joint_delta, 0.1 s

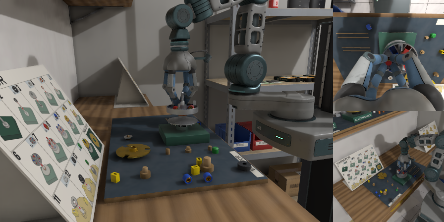R joints 30 -36 -12 127 0 64 -36, 459 -55 995, 0 0 -100, 74 67 0, 16, tips 0 -17 158, 18 0 158, 0 19 158, -18 0 157. Torso joints 572. Base. Camera 693 725 1154, -23 -94 -24, -97 24 -2

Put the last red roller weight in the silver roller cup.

R500500501500499499500504t500497500i503500500m500503500r497500500 B500500500
